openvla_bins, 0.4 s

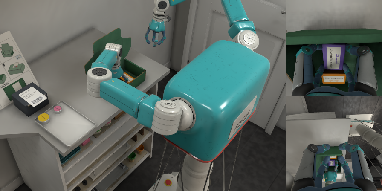R 56 -272 1704, -14 79 60, 6 61 -79, 34, tips 0 -24 123, 24 0 123, 0 24 123, -24 0 123. L -141 -50 1670, -3 71 70, -100 2 -6, 71, tips 0 40 122, 42 0 123, 0 -44 123, -38 0 122. Base. Camera 1164, 3 -71 -70

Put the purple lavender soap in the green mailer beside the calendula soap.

128 128 128 128 128 128 69 128 128 128 128 128 128 128 128 128 128 128 128 128 128 128 128 128 128 144 128 154 137 165 130 145 126 90 145 94 130 143 128 128 128
